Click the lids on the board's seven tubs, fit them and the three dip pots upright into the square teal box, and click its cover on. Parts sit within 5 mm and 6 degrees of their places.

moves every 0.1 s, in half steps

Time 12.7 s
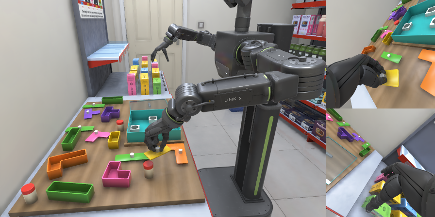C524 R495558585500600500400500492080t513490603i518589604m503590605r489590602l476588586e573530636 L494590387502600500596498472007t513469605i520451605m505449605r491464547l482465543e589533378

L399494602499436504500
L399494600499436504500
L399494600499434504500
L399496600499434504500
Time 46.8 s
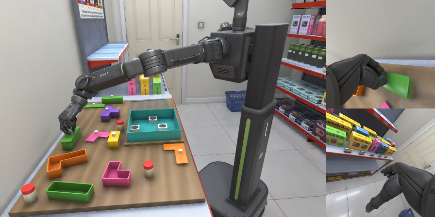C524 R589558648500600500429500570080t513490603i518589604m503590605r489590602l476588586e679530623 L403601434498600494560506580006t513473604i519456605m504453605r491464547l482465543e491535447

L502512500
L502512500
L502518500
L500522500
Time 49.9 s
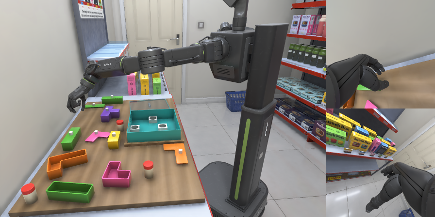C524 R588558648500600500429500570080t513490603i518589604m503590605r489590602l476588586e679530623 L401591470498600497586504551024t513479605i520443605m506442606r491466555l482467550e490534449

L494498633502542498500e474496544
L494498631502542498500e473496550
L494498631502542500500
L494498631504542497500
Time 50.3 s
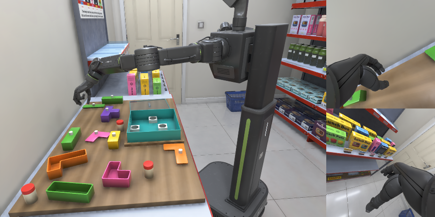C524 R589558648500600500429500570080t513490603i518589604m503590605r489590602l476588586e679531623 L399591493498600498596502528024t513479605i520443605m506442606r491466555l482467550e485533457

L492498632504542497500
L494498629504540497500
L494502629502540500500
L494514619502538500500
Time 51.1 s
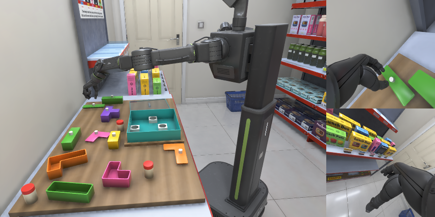C524 R589558648500600500429500570080t513490603i518589604m503590605r489590602l476588586e679531623 L397599528501600499600499491024t513479605i520443605m506442606r491466555l482467550e479538479

L502540510e500512522
L502522502
hold
hold
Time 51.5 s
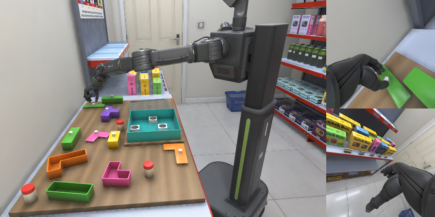C524 R589558648500600500429500570080t513490603i518589604m503590605r489590602l476588586e679530623 L397603528500600499600500490024t513479605i520443605m506442606r491466555l482467550e478540482

hold
hold
L502510498
L502522498
L502530498
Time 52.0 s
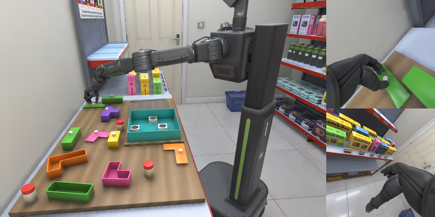C524 R589558648500600500429500570080t513490603i518589604m503590605r489590602l476588586e679530623 L397606528500600499600500490024t513479605i520443605m506442606r491466555l482467550e478540482

L502530498502500502500t499496500i500502501m500503500
L502522498t499493500i500504501m500506500
L504510497i500505500
L504502497500500500500t500493499i500507499m500506499
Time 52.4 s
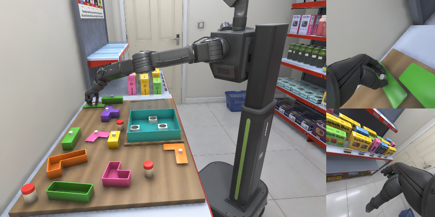C524 R589558648500600500429500570080t513490603i518589604m503590605r489590602l476588586e679530623 L397609528500600500600500490015t512475605i520447606m506448606r491466555l482467550e479542483

L502504498t500492499i500507499m500506499
Lm500501500
Lt500494500i500505500
Lt501495499i499501500m499502499
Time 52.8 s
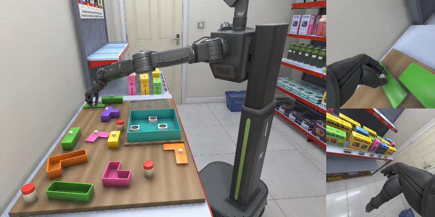C524 R589558648500600500429500570080t513490603i518589604m503590605r489590602l476588586e679530623 L397609528500600500600500490010t512472606i521452606m506448606r491466555l482467550e479542483

Lt501490496i499503498m499506497r500500499l500500499
L500504498t502484494i498506497m499509496r500500497l501500498
L500502498t502483493i499507497m500509496
L500492498l501499498
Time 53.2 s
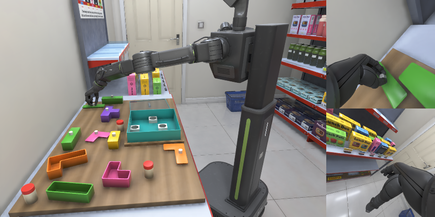C524 R589558648500600500429500570080t513490603i518589604m503590605r489590602l476588586e679530623 L397609528500600500600500490007t512471604i520452605m505450605r491466553l482467548e479542483

L500476498t502484494r500500498l501500498
L500448498r500500498
L504422497r500500498l500500498
L506410491500508500500
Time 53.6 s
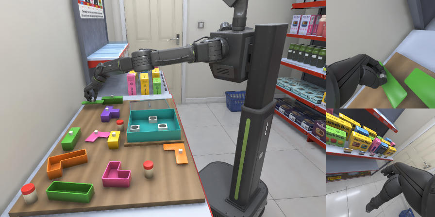C524 R589558648500600500429500570080t513490603i518589604m503590605r489590602l476588586e679530623 L397600528500600500599500490007t513470604i520452605m506450605r492466551l482467546e479539481

L509410482500516500500r500500498l500500498
L512432465500532500500
L517454450500548500500
L522476433500562500500r500499498l500499499
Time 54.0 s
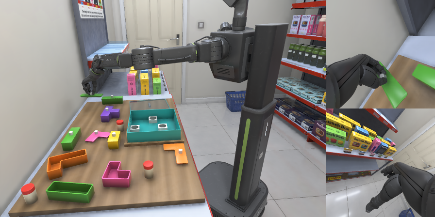C524 R589558648500600500429500570080t513490603i518589604m503590605r489590602l476588586e679530623 L399590522500600500596500470007t513470604i520452605m506450605r492466549l482467544e480535471

L524488424502570500500
L524496424502570500500
L522496433502564500500
L517498450502550500500
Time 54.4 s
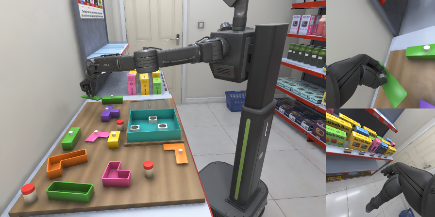C524 R589558648500600500429500570080t513490603i518589604m503590605r489590602l476588586e679530623 L403589510500600500577500437007t513470604i520452605m506450605r492465548l482466544e484535460

L512498465502534500500
L507498480502518500500t501485495r500499499l500499499
L504498491500508500500
hold
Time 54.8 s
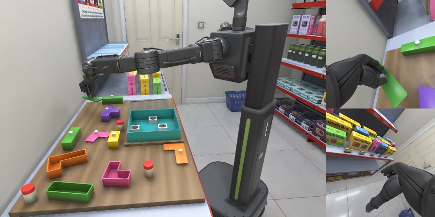C524 R589558648500600500429500570080t513490603i518589604m503590605r489590602l476588586e679530623 L404589507500600500570500428007t513470604i520452605m506450605r492464547l482465543e485536457

hold
hold
B498503505
B492510518
B484520536
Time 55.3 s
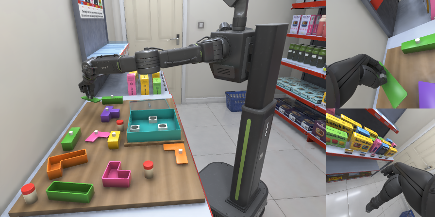C524 R585559647500600499427501569080t513490603i518589604m503590605r489590602l476588586e676530622 L404589502500600500571500430007t513470604i520452605m506450605r492464547l482465543e486536452

B477528551
L499502486 B474532558
B474531557
B478527549
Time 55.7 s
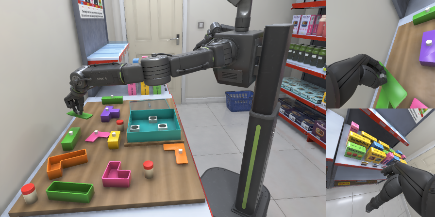C524 R563558623500600500417500556080t513490603i518589604m503590605r489590602l476588586e657530616 L408589450500600501582500442007t513470604i520452605m506450605r492464547l482465543e497536417

B485519535
B493509517
B496507513
B493515524
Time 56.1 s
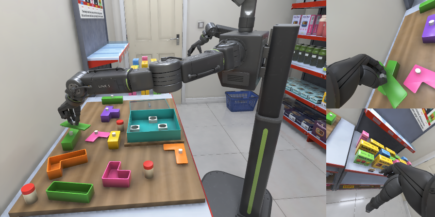C524 R554559614500600500413500549080t513490603i518589604m503590605r489590602l476588586e648530612 L412589430500600500586500449007t513470604i520452605m506450605r492464547l482465543e504536402

B488527542
B484535554
B482537559
B483535555
